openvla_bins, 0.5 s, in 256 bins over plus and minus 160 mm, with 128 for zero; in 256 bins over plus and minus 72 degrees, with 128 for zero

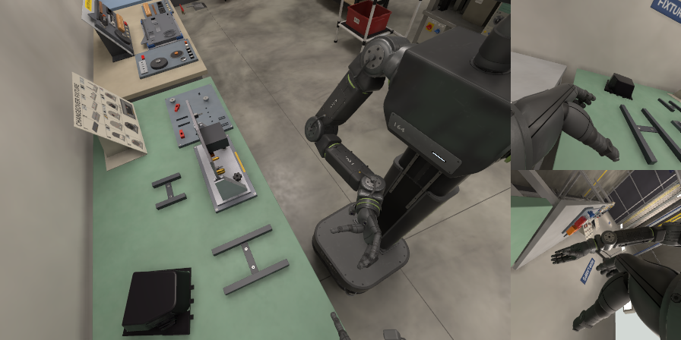R 229 193 592, -88 35 -33, 48 69 -55, 81, tips 12 -11 103, 17 89 104, 4 89 105, -10 90 102, -24 88 86. L 150 380 559, -45 -24 86, 81 -51 28, 81, tips 13 11 103, 18 -89 104, 3 -89 106, -11 -90 102, -23 -86 87. Base. Camera 1701, -11 -57 -82

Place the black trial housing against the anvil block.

128 128 128 128 128 128 255 128 128 128 128 128 128 128 128 128 128 128 128 128 128 128 29 79 123 165 116 87 255 128 128 128 128 128 128 128 128 128 128 128 128 128 128 128 128 128 128
